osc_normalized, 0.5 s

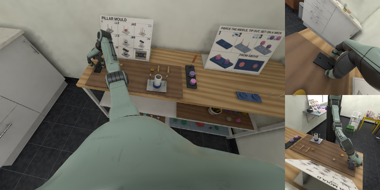R 803 225 31, 0 0 -100, 31 95 0, 60, tips 19 16 149, 31 94 150, 8 96 150, -13 49 79. Camera 96 -13 630, 51 -10 -86, -19 -98 0

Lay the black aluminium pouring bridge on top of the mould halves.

[0.015, 0.069, -0.025, -0.131, 0.044, 0.001, -0.06, -0.003, -0.026, 0.003, -0.001, 0.016, -0.002, 0.000, 0.002, -0.002, 0.000, 0.000, 0.007]
